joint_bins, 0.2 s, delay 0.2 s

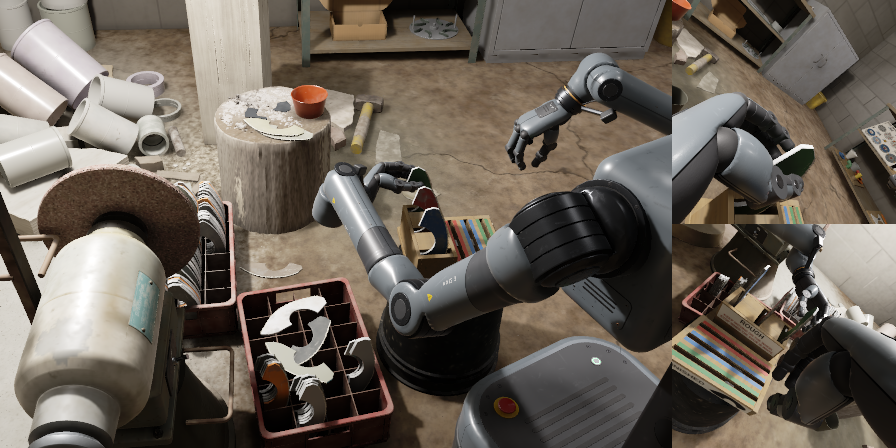R joints 18 55 -18 128 75 -75 -17, 480 -153 528, 1 0 -100, 39 92 0, 15, tips 16 31 124, 25 62 124, 6 62 124, -13 40 67. L joints 25 16 -5 73 96 -71 10, 598 50 468, -40 -91 -14, -92 39 9, 26, tips 17 -25 124, 25 -68 125, 6 -68 125, -14 -68 121. Torso joints 233. Base. Camera -305 760 1302, 66 -38 -65, -48 -88 2

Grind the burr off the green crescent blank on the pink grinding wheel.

128 128 128 128 128 128 128 40 128 128 128 128 128 128 128 128 128 128 128 128 128 128 128 128 128 128 128 29 128 126 128 127 130 128 128 131 128 128 131 128 128 128 128 128
